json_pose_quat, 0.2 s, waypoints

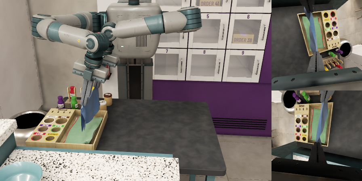R 680 -192 207, -4 -27 -96, 15 95 -28, 2. L 507 -164 209, -4 -27 -96, -15 -95 27, 2. Base. Camera 1724 41 731, -91 -2 -41, -2 100 -1
{"right": {"position": [0.680, -0.192, 0.207], "rotation": [0.009, -0.076, -0.987, 0.139], "gripper": 0.002}, "left": {"position": [0.507, -0.164, 0.209], "rotation": [0.138, 0.987, -0.078, -0.010], "gripper": 0.002}, "base": [0.000, 0.000, 0.000]}

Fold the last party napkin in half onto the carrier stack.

{"right": {"position": [0.677, -0.232, 0.203], "rotation": [0.007, -0.046, -0.985, 0.164], "gripper": 0.000}, "left": {"position": [0.503, -0.215, 0.204], "rotation": [0.163, 0.985, -0.047, -0.008], "gripper": 0.000}}
